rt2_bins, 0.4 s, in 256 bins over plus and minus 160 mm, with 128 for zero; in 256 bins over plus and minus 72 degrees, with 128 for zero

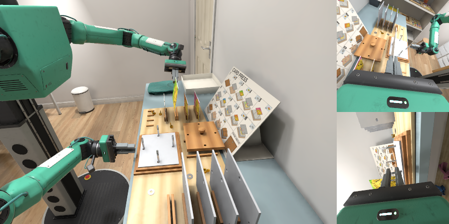R 416 -177 869, 100 0 -9, -9 0 -100, 13. L 627 107 1041, -9 -86 -50, -98 0 17, 1. Base. Camera 575 -731 1360, 0 86 -51, 100 -5 -7

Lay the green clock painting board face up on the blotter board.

0 134 129 187 128 124 128 186 130 74 129 128 177 128 255 128 128 128
